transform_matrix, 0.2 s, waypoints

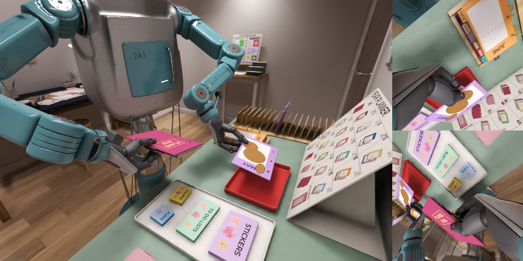R 399 -206 169, -19 98 0, 0 0 -100, 12, tips 15 39 124, 21 67 125, 4 67 125. L 510 73 96, 92 32 -24, 23 6 97, 0, tips 15 -39 123, 21 -51 125, 4 -52 124. Base. Camera 794 -447 427, -63 64 -44, 72 69 -2
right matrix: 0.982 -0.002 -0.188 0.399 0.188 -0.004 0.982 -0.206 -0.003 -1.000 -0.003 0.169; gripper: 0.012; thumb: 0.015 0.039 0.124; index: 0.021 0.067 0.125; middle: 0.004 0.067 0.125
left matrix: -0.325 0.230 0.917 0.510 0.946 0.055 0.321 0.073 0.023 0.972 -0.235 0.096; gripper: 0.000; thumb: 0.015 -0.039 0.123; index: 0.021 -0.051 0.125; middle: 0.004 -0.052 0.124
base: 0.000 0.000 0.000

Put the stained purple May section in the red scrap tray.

right matrix: 0.982 -0.003 -0.188 0.399 0.188 -0.001 0.982 -0.205 -0.003 -1.000 0.000 0.170; gripper: 0.000; thumb: 0.016 0.056 0.117; index: 0.020 0.056 0.122; middle: 0.004 0.062 0.123
left matrix: -0.205 0.283 0.937 0.533 0.979 0.059 0.196 0.068 0.001 0.957 -0.289 0.085; thumb: 0.020 -0.063 0.112; index: 0.019 -0.032 0.116; middle: 0.005 -0.042 0.119
